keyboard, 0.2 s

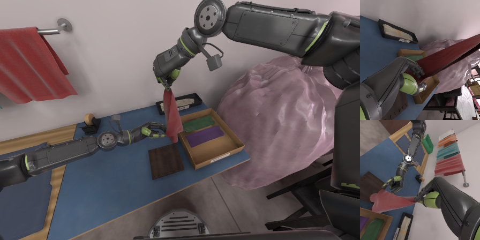R -44 226 378, -8 93 36, -97 1 -25, 0, tips 11 49 123, 22 45 124, 6 45 62, -10 43 56, -22 42 51. L -73 434 337, 98 19 -12, -7 -26 -96, 21, tips 15 -29 125, 24 -65 125, 6 -65 125, -10 -40 66, -21 -39 60. Base. Head -3 46. Camera 1424, 0 72 69, 100 0 0

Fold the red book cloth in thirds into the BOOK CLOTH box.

L> d1 x1
